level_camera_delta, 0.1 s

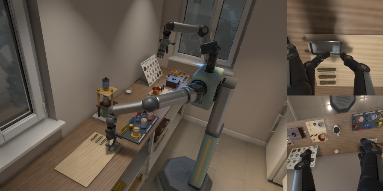R 243 637 1827, 0 100 0, -51 0 -86, 126, tips 0 -75 145, 23 74 147, 0 74 147, -23 74 147. L -143 1139 1129, 1 100 0, -51 0 -86, 25, tips 0 22 145, 23 -101 131, 0 -21 147, -23 -103 129. Base. Camera 1198, 5 52 85, 100 -9 0

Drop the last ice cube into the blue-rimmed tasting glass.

Rr500500500 L501502499500499500501t500500500i500498498m500500500r500500500 B500500500
